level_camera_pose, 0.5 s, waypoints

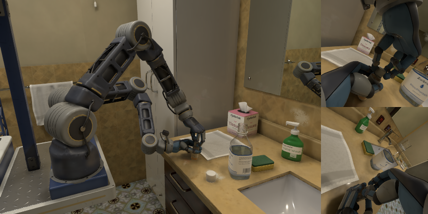R 146 436 884, 0 100 1, 73 1 -68, 12, tips 21 24 104, 19 50 105, 3 48 105, -9 36 47. L 150 469 880, 80 21 -56, -58 0 -82, 7, tips 12 -29 103, 19 -49 104, 5 -48 104, -9 -37 47. Camera 519, -1 29 96, 100 3 0
R537609471500600501573501432012t500500500i500500500m500500500r500500500 L538617470580521444442500418007t500500500i500500500m500500500r500500500

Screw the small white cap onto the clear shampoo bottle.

R537609470500600500573500432037t491488500i500513500m501514500r501498505 L537617471580521444443500418000t501490497i499508498m500505497
